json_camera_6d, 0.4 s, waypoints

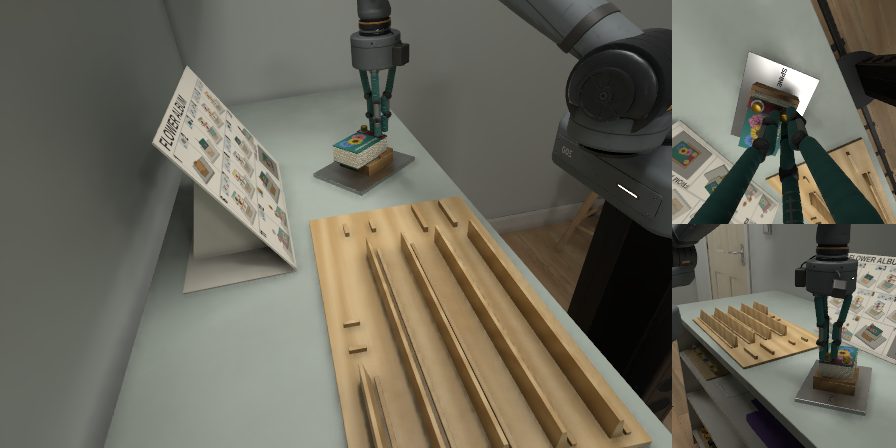R 96 -219 922, 9 81 58, 94 -27 22, 14. Camera 461, -9 -81 -58
{"arm": {"position": [0.096, -0.219, 0.922], "rotation": [-0.332, -0.523, 0.785, 0.938, -0.267, 0.219], "gripper": 0.014}}

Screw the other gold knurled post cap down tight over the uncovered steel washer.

{"arm": {"position": [0.096, -0.220, 0.922], "rotation": [-0.332, -0.523, 0.785, 0.938, -0.266, 0.220], "gripper": 0.029}}
